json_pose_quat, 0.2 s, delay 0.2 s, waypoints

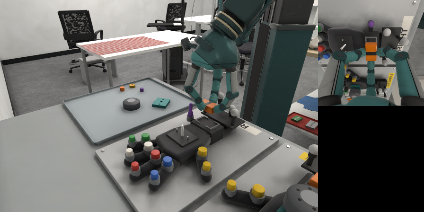R 150 403 105, 0 0 -100, -97 -22 0, 24, tips 0 -21 152, 19 11 151, -16 10 151. Base. Camera 211 845 332, 12 -88 -47, -99 -12 -3
{"arm": {"position": [0.150, 0.403, 0.105], "rotation": [0.000, 0.782, -0.623, 0.000], "gripper": 0.024, "thumb": [0.000, -0.021, 0.152], "index": [0.019, 0.011, 0.151], "middle": [-0.016, 0.010, 0.151]}, "base": [0.000, 0.000, 0.000]}

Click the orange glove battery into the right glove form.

{"arm": {"position": [0.148, 0.405, 0.083], "rotation": [0.048, 0.781, -0.621, -0.040], "gripper": 0.010, "thumb": [0.000, -0.003, 0.143], "index": [-0.002, -0.004, 0.137], "middle": [0.004, -0.002, 0.139]}}
